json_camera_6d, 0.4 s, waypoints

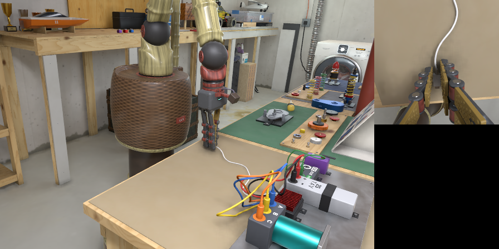R 81 55 971, 1 93 38, -67 29 -69, 13. Base. Camera 418, 4 -94 -35
{"arm": {"position": [0.081, 0.055, 0.971], "rotation": [0.745, 0.242, -0.622, -0.667, 0.290, -0.686], "gripper": 0.013}, "base": [0.000, 0.000, 0.000]}

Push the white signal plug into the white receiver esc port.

{"arm": {"position": [0.140, 0.003, 0.907], "rotation": [0.672, -0.202, -0.713, -0.591, 0.434, -0.680], "gripper": 0.000}, "base": [0.000, 0.000, 0.000]}
